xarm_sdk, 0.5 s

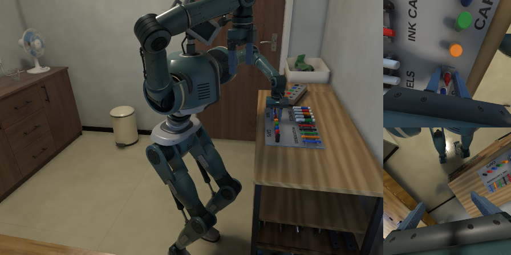R 327 -130 1239, 0 0 -100, 0 100 0, 110. L 296 373 823, 1 0 -100, -92 -39 -1, 30. Base. Camera 738 -977 1486, -53 71 -45, 82 58 -5
right.set_servo_cartesian([327.4, -130.3, 1239.3, -180.0, 0.0, -180.0])
right.set_gripper_position(850)
left.set_servo_cartesian([295.9, 373.2, 823.4, -179.7, -0.1, -67.2])
left.set_gripper_position(231)
base.move(0.0, 0.0, 0.0)

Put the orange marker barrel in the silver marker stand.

right.set_servo_cartesian([327.3, -130.6, 1239.3, -180.0, 0.0, -180.0])
left.set_servo_cartesian([296.0, 373.7, 848.6, -179.8, -0.1, -66.7])
left.set_gripper_position(339)
